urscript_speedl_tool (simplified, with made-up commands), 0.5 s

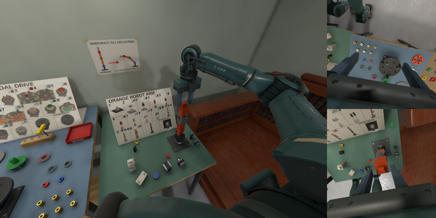R 101 299 432, 0 100 0, 93 0 37, 44. L -456 242 -6, 0 100 0, -93 0 -37, 110. Base. Head -22 38. Camera 621, 0 62 79, 100 0 0

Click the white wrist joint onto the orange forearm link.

right: speedl(in_tool([-0.020, -0.126, -0.044, -0.01, 0.01, -1.09]), a=5)
right: rq_move(152)
left: speedl(in_tool([0.000, 0.000, 0.000, 0.00, 0.00, 0.00]), a=5)
left: rq_move(0)
set_base([0.000, 0.000, 0.000])
set_head([0.00, 0.00])
